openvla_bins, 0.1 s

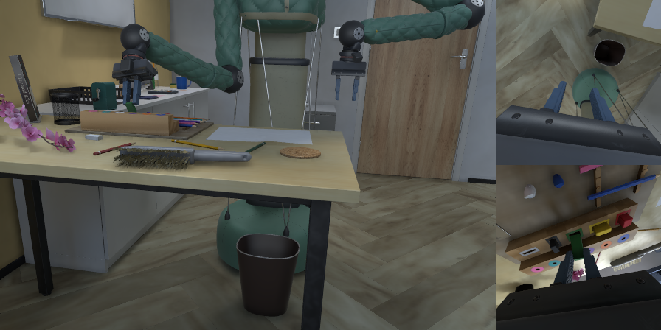R -345 -189 1097, 1 97 -25, 97 -7 -23, 20. L 343 -239 1300, -3 96 28, -98 -8 16, 46. Base. Camera 958, 2 -96 -27

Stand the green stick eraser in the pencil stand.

128 128 128 126 128 129 0 128 128 128 128 128 128 106 128 128 128
